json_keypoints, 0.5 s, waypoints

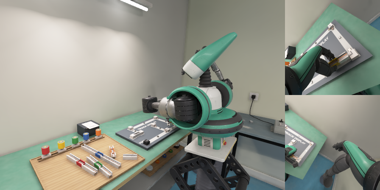R 328 -400 1266, 0 0 -100, 100 0 0, 96, tips 15 -12 123, 21 106 124, 4 106 125, -13 107 122, -28 104 102. L 337 -202 888, -17 6 -98, -98 1 17, 17, tips 15 -32 123, 23 -65 125, 6 -64 124, -10 -43 56, -22 -42 51. Base. Camera -231 833 1351, 64 -74 -21, -75 -66 3
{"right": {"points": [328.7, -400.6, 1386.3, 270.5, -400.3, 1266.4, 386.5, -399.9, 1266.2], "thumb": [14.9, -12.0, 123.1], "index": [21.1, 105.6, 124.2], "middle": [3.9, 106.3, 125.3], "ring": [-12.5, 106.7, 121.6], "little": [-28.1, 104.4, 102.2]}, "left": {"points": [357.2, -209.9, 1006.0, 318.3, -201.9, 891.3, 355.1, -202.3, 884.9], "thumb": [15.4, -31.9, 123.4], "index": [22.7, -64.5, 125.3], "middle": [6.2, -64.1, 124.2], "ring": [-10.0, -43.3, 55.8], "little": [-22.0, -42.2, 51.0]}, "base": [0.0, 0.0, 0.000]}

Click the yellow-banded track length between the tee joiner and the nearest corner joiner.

{"right": {"points": [328.7, -400.4, 1386.4, 270.5, -400.1, 1266.5, 386.5, -399.7, 1266.2]}, "left": {"points": [356.1, -208.4, 995.0, 325.9, -200.1, 878.6, 348.5, -200.1, 875.0], "thumb": [19.3, -62.9, 109.4], "index": [20.9, -48.2, 119.9], "middle": [5.4, -48.3, 116.5], "ring": [-10.1, -43.6, 55.5], "little": [-21.6, -42.3, 51.2]}, "base": [0.0, 0.1, 0.000]}
